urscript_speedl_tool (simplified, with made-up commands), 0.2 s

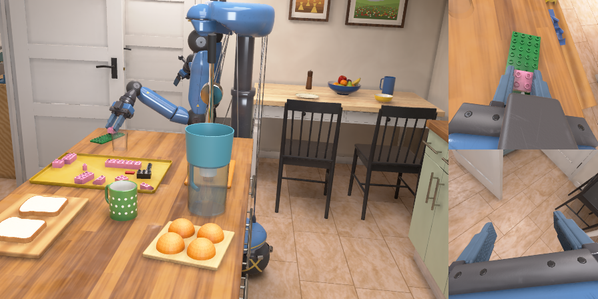R -253 499 2871, -36 67 64, 62 -34 71, 94. L -470 556 1909, -32 67 -67, -91 -1 42, 30. Base. Camera 599, 1 32 95, 100 -5 0

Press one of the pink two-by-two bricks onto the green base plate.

right: speedl(in_tool([0.000, 0.000, 0.000, 0.00, 0.00, 0.00]), a=5)
right: rq_move(0)
left: speedl(in_tool([-0.026, -0.004, 0.018, 0.00, 0.00, 0.00]), a=5)
left: rq_move(255)
set_base([0.000, 0.000, 0.00])
